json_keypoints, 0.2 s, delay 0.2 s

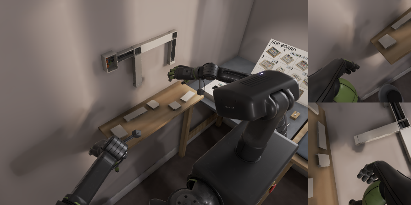R 563 -311 1040, 54 -25 -80, 71 65 27, 54, tips 15 12 124, 21 81 126, 4 81 125, -13 82 122, -28 84 110. L 420 227 997, 0 0 -100, -100 0 0, 96, tips 15 12 123, 21 -106 124, 4 -106 125, -13 -107 122, -28 -104 102. Base. Camera -69 434 1769, 54 -50 -68, -67 -74 1
{"right": {"points": [498.5, -280.8, 1136.6, 536.6, -335.1, 1030.0, 589.3, -287.2, 1050.1], "thumb": [15.0, 12.4, 124.4], "index": [20.6, 81.5, 125.7], "middle": [3.6, 81.4, 125.2], "ring": [-13.0, 82.1, 121.9], "little": [-27.7, 83.8, 109.6]}, "left": {"points": [420.1, 226.8, 1117.5, 361.8, 226.9, 997.6, 477.8, 226.9, 997.4], "thumb": [15.1, 12.0, 123.1], "index": [21.1, -105.6, 124.2], "middle": [3.9, -106.2, 125.3], "ring": [-12.6, -106.9, 121.5], "little": [-28.1, -104.4, 102.2]}, "base": [0.0, 0.0, 0.000]}

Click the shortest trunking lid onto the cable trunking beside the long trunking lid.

{"right": {"points": [514.5, -330.5, 1117.5, 523.1, -370.7, 998.8, 586.4, -335.7, 1014.6], "thumb": [15.0, 12.4, 124.3], "index": [20.6, 81.7, 125.7], "middle": [3.7, 81.5, 125.1], "ring": [-12.9, 82.2, 122.0], "little": [-27.6, 83.9, 109.5]}, "left": {"points": [420.1, 226.9, 1117.5, 361.8, 226.9, 997.7, 477.8, 227.0, 997.3]}}
